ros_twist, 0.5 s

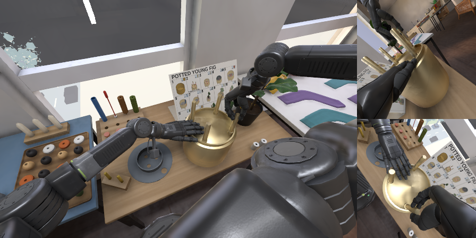R 218 -457 276, -41 -3 -91, 91 8 -41, 13, tips 15 35 124, 25 60 125, 6 65 125, -10 42 56, -22 42 51. L 325 -285 127, -7 -28 -96, 29 91 -29, 29, tips 56 -104 74, 27 -143 97, 4 -153 102, -18 -145 97, -40 -124 84. Base. Head -38 48. Camera 62 -51 687, 51 -41 -75, -62 -79 1

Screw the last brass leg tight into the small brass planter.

right_twist: {linear: {x: 0.001, y: 0.004, z: 0.000}, angular: {x: 0.00, y: 0.01, z: -1.98}}
right_gripper: {position: 0.000}
right_thumb: {thumb_x: 0.000, thumb_y: 0.000, thumb_z: 0.000}
right_index: {index_x: 0.000, index_y: 0.000, index_z: 0.000}
right_middle: {middle_x: 0.000, middle_y: 0.000, middle_z: 0.000}
right_ring: {ring_x: 0.000, ring_y: 0.000, ring_z: 0.000}
right_little: {little_x: 0.000, little_y: 0.000, little_z: 0.000}
left_twist: {linear: {x: 0.000, y: 0.000, z: 0.000}, angular: {x: 0.00, y: 0.00, z: 0.00}}
left_gripper: {position: 0.015}
left_thumb: {thumb_x: -0.006, thumb_y: 0.001, thumb_z: 0.001}
left_index: {index_x: 0.000, index_y: 0.000, index_z: 0.000}
left_middle: {middle_x: 0.000, middle_y: 0.000, middle_z: 0.000}
left_ring: {ring_x: 0.000, ring_y: 0.002, ring_z: 0.000}
left_little: {little_x: 0.000, little_y: -0.005, little_z: -0.007}
cmd_vel: {linear: {x: 0.000, y: 0.000}, angular: {z: 0.000}}
head: {pan: 0.00, tilt: 0.00}
